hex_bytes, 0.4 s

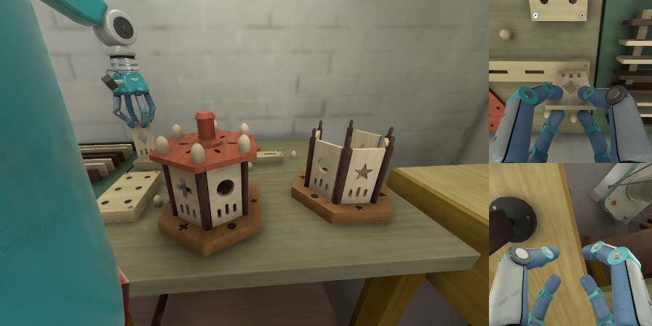R 429 19 -114, 0 100 -1, -58 1 82, 39, tips 0 -26 123, 26 0 123, 0 26 123, -26 0 123. L -292 118 530, 1 100 1, -65 1 -76, 27, tips 0 20 123, 21 0 123, 0 -19 123, -21 0 123. Base. Head 52 24. Camera 254, -1 42 91, 100 2 0

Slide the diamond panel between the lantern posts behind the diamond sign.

8047FE7FF800800800B0D8008008008008008008008008008008008007FC804810800800800E658007C48007CB80080180083F7F4836800801800800800800800
